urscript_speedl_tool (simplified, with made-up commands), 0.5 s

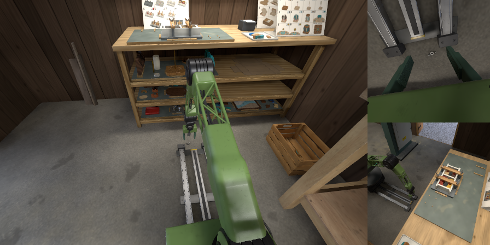R 49 978 880, 0 100 -1, -99 0 -15, 80. Base. Camera 1149, 0 67 74, 100 0 0

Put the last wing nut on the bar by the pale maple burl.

speedl(in_tool([-0.035, -0.001, 0.121, 0.00, 0.00, 0.00]), a=5)
rq_move(59)
set_base([0.000, 0.000, 0.000])
